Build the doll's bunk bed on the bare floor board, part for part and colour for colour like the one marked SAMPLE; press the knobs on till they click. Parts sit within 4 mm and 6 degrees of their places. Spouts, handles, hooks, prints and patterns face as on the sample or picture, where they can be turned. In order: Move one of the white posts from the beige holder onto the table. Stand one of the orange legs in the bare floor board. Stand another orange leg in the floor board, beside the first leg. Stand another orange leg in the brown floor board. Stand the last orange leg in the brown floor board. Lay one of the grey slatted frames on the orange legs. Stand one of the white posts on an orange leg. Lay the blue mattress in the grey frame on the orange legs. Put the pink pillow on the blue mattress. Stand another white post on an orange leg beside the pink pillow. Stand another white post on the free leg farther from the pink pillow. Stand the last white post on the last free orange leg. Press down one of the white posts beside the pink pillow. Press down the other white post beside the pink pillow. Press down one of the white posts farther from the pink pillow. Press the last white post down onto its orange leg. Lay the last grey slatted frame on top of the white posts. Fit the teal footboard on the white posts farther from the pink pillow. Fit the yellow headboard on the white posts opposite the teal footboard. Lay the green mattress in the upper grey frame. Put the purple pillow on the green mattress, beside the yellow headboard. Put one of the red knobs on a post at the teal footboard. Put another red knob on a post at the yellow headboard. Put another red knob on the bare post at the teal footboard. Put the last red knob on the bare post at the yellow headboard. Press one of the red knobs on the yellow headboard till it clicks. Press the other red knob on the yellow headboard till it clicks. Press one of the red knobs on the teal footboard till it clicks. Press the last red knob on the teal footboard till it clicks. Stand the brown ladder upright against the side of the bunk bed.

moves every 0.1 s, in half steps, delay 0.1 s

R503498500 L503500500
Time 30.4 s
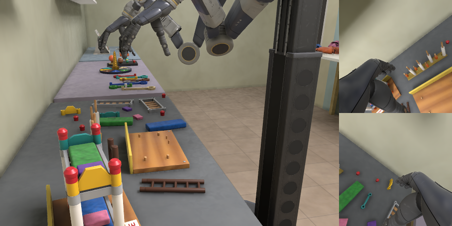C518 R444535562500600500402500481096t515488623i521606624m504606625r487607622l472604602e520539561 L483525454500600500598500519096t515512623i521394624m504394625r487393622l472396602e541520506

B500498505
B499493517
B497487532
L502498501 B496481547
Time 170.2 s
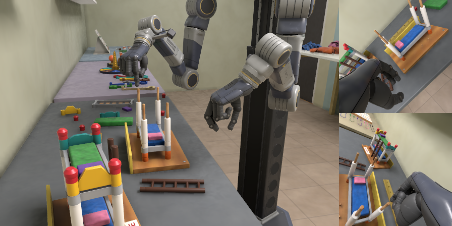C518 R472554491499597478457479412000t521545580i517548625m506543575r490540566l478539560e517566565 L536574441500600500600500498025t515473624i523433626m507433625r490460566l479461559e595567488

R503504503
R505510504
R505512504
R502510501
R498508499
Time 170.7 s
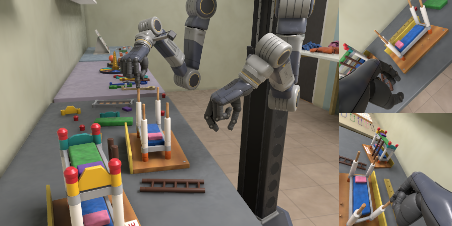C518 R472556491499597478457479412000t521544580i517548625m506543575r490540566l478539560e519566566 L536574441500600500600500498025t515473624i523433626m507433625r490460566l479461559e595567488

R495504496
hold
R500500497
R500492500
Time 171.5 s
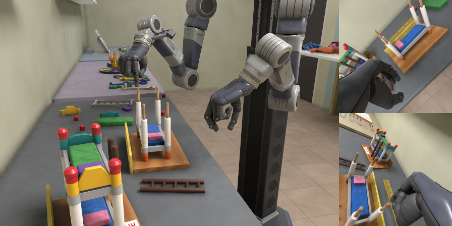C518 R471554490499597478457479412000t521545580i517548625m506543575r490540566l478539560e516566565 L536574441500600500600500498025t515473624i523433626m507433625r490460566l479461559e595567488

hold
R502498501
hold
hold
R503498500
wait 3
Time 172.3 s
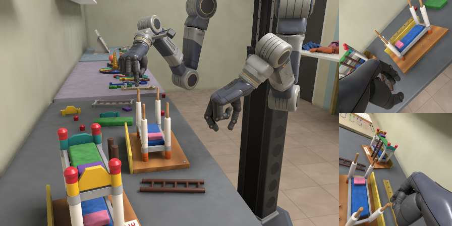C518 R471554490499597478457479412000t521545580i517548625m506543575r490540566l478539560e516565565 L536574441500600500600500498025t515473624i523433626m507433625r490460566l479461559e595567488

R503504505
R505510510500498500500
R506512508
R505512504
R498508499
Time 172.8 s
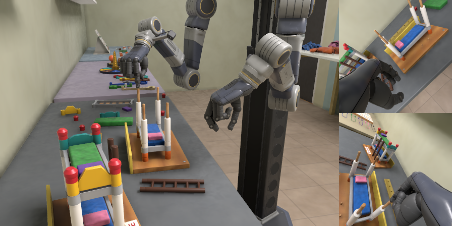C518 R472556491499598478457479412000t521544580i517548625m506543575r490540566l478539560e519566566 L536574441500600500600500498025t515473624i523433626m507433625r490460566l479461559e595567488

R495502496
R497502497
R500500500
R502490501
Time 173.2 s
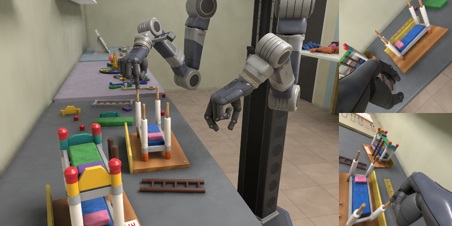C518 R471557490499597478457479412000t521544580i517547624m506543575r490540566l478539560e518566566 L536574441500600500600500498025t515473624i523433626m507433625r490460566l479461559e595567488

R502482501
hold
R503494500
hold
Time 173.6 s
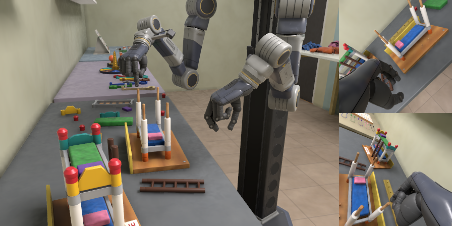C518 R471554490499598478457480412000t521544580i517548625m506543575r490540566l478539560e516565565 L536574441500600500600500498025t515473624i523433626m507433625r490460566l479461559e595567488

R502498501
hold
R502504504
R505510507500502500500
R505512504
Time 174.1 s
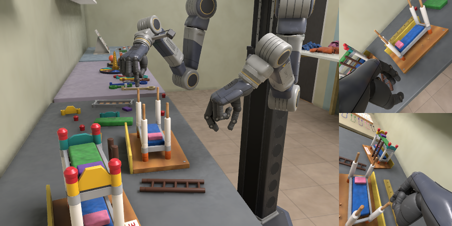C518 R472555491499598478457480412000t521545580i517548625m506543575r490540566l478539560e518566565 L536574441500600500600500498025t515473624i523433626m507433625r490460566l479461559e595567488

R502510501
R498506499
R498502496
hold
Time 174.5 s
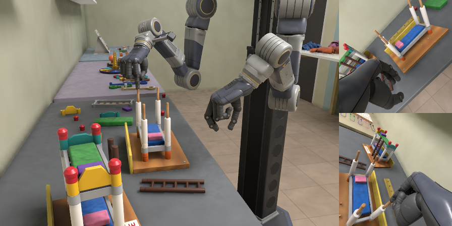C518 R472557491499597478457479412000t521544580i517548624m506543575r490540566l478539560e519566566 L536574441500600500600500498025t515473624i523433626m507433625r490460566l479461559e595567488

R500500500
R502490501
R502482501
R502484501
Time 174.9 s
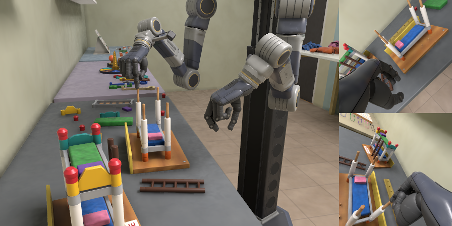C518 R472555490499598478457480412000t521544580i517548625m506543575r490540566l478539560e517566565 L536574441500600500600500498025t515473624i523433626m507433625r490460566l479461559e595567488

hold
hold
hold
R503504505499500502500
R505510507
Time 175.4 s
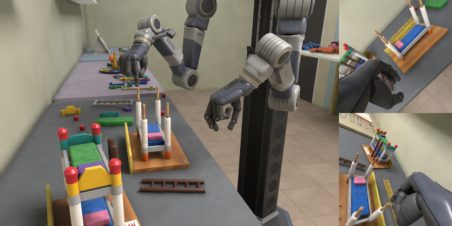C518 R472554490499597478457479412000t521545580i517548625m506543575r490540566l478539560e517566565 L536574441500600500600500498025t515473624i523433626m507433625r490460566l479461559e595567488

R506512505
R503512503
R498508499
R495502496
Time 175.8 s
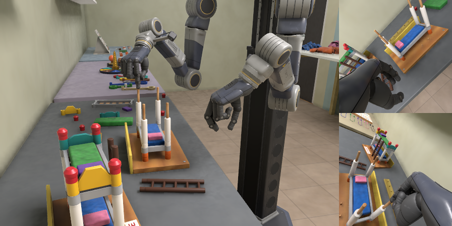C518 R472557491498597477457479412000t521544580i517548625m506543575r490540566l478539560e520566566 L536574441500600500600500498025t515473624i523433626m507433625r490460566l479461559e595567488

R495502496
R498500499
R502490501
R503482500
